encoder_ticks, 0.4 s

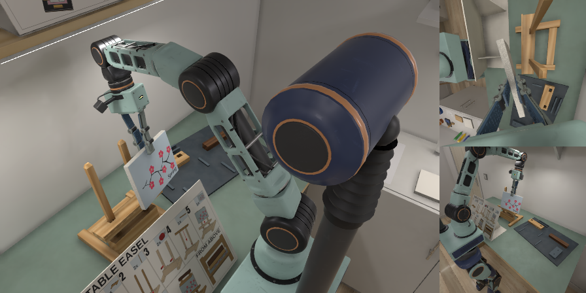R joints -10 31 -18 76 8 94 68, 491 -14 319, -33 2 -94, 92 23 -32, 15. Torso joints 435. Base. Camera -108 512 1003, 41 -63 -66, -82 -57 4
1936,2398,1839,2913,2138,3120,2826,15,435,0,0,2048

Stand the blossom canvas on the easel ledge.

1824,2372,1836,2956,2159,3042,3052,0,435,0,0,2048
